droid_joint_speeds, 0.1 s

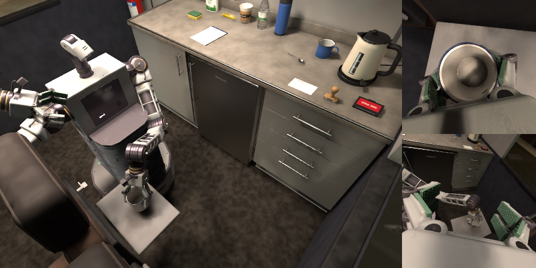R joints 76 73 -11 125 -55 84 7, 347 -213 1174, 46 73 -51, 86 -51 5, 112. L joints 40 -14 -39 90 25 -98 169, 553 -205 740, 23 -45 -86, -89 -45 -1, 83. Torso joints 88. Camera 1120 -311 1723, -47 44 -76, 73 68 -7

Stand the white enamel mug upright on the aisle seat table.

[0.00, 0.00, 0.00, 0.00, 0.00, 0.00, 0.00, 0.00, -0.06, 0.02, -0.02, -0.01, -0.02, 0.06, -0.02, 0.38, 0.000]
